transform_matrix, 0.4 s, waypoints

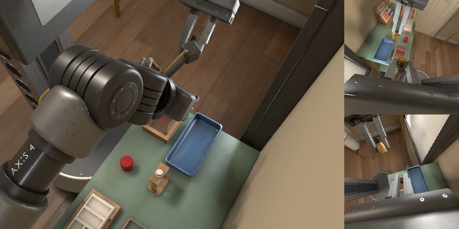R 446 -77 1041, 4 60 -80, 100 -6 0, 10. L 406 37 1038, 6 -77 -64, -100 -8 1, 26. Camera 592 -389 1597, -21 42 -88, 85 53 5
right matrix: 0.044 0.998 0.039 0.446 0.796 -0.059 0.603 -0.077 0.604 0.005 -0.797 1.041; gripper: 0.010
left matrix: 0.058 -0.997 0.056 0.406 -0.639 -0.080 -0.765 0.037 0.767 0.009 -0.641 1.038; gripper: 0.026

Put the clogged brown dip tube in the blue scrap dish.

right matrix: 0.001 1.000 0.000 0.490 0.944 -0.001 0.330 -0.073 0.330 0.000 -0.944 1.022; gripper: 0.000
left matrix: 0.057 -0.997 0.055 0.406 -0.638 -0.079 -0.766 0.037 0.768 0.009 -0.640 1.039; gripper: 0.016
